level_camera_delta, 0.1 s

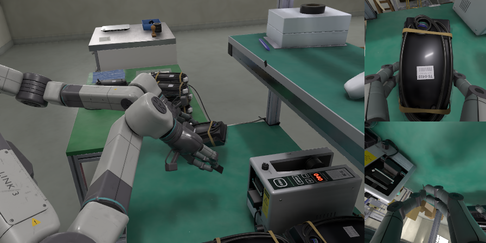R 56 483 648, 62 76 19, -68 41 61, 0, tips 0 -6 145, 12 7 146, -12 8 146. L 13 535 867, 66 74 -14, -20 0 -98, 92, tips 0 56 146, 12 -54 146, -12 -52 147. Camera 1356, -2 48 88, 100 5 0

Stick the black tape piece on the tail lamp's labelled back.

R500493529513513523500t500509496i500493497m500495498 L500500500501500503485t500471498i500524499m500521499
